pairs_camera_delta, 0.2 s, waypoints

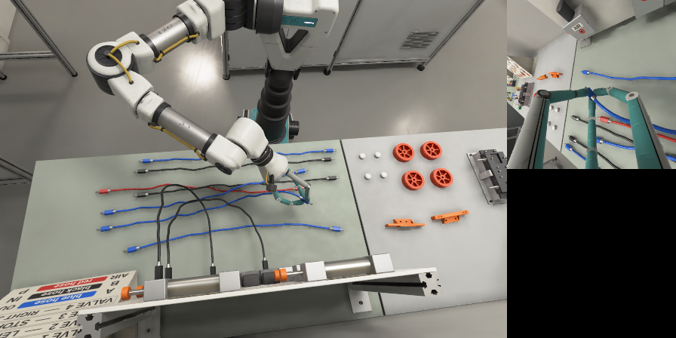R 153 92 841, 61 60 53, -66 0 76, 8, tips 0 -11 196, 8 5 198, -8 6 198. Base. Camera 904, 6 -37 -93

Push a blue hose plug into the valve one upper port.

position x=+0 y=+2 z=-12 rotation rx=-1.3 ry=+7.2 rz=+10.5 grip=+49 thumb thumb_x=+0 thumb_y=+27 thumb_z=-11 index index_x=-49 index_y=-23 index_z=-32 middle middle_x=+48 middle_y=-23 middle_z=-31 | base forward=+0 left=+0 turn_left=+0.0
